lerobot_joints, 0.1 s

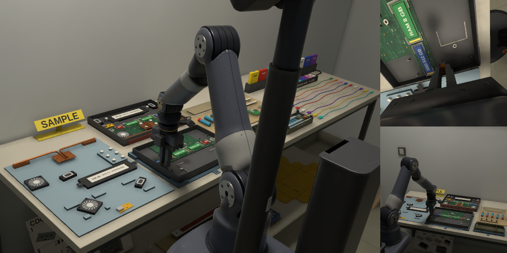R joints 18 42 91 0 47 -109, 483 -137 44, -1 1 -100, -100 -1 1, 13. Torso joints 492. Base. Camera -409 768 809, 59 -67 -44, -71 -70 10
{"j1.pos": 18.1, "j2.pos": 41.7, "j3.pos": 91.3, "j4.pos": 0.3, "j5.pos": 47.4, "j6.pos": -108.6, "grip.pos": 12, "t1.pos": 491.8, "forward.pos": 0.0, "left.pos": 0.0, "turn_left.pos": 0.0}

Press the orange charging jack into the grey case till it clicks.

{"j1.pos": 18.1, "j2.pos": 42.2, "j3.pos": 91.5, "j4.pos": 0.3, "j5.pos": 46.7, "j6.pos": -108.6, "grip.pos": 6, "t1.pos": 491.8, "forward.pos": 0.0, "left.pos": 0.0, "turn_left.pos": 0.0}
